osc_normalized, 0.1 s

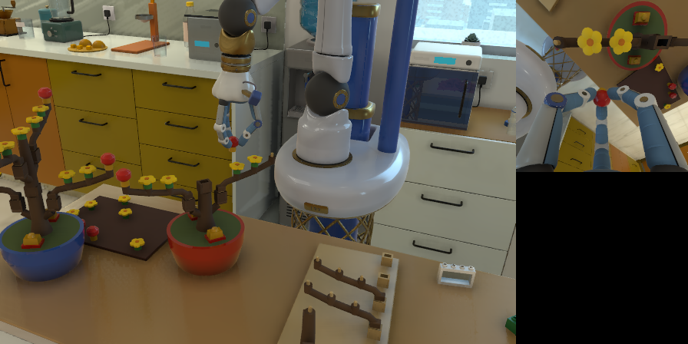R 355 -121 224, 2 -4 -100, 35 -93 4, 19, tips 0 -18 145, 15 9 146, -16 8 146. Base. Camera 1198 289 585, -84 -35 -42, -39 92 1

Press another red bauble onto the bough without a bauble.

[0.003, 0.125, 0.051, 0.000, 0.000, 0.000, 0.93, 0.000, 0.000, 0.000, 0.000, 0.000, 0.000, 0.000, 0.000, 0.000, 0.000, 0.000, 0.000]
